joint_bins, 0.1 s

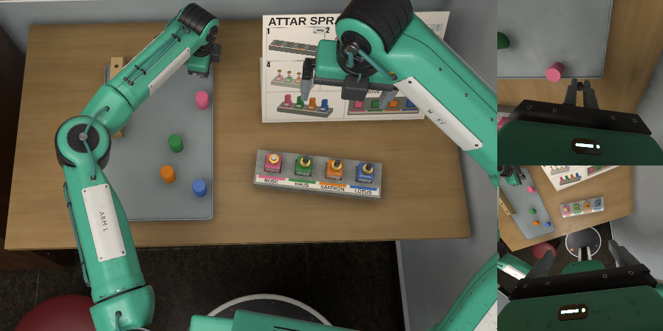R joints 144 15 -98 69 -42 112 -120, 490 -46 561, 0 1 -100, 0 -100 -1, 110. L joints 97 27 -107 60 103 -81 117, 762 244 81, 0 0 -100, 100 -6 0, 13. Torso joints 523. Base. Camera 101 60 1344, 32 3 -95, 11 -99 0

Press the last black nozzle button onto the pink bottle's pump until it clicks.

128 128 128 128 128 128 128 255 134 134 129 146 127 126 113 0 128 128 128 128
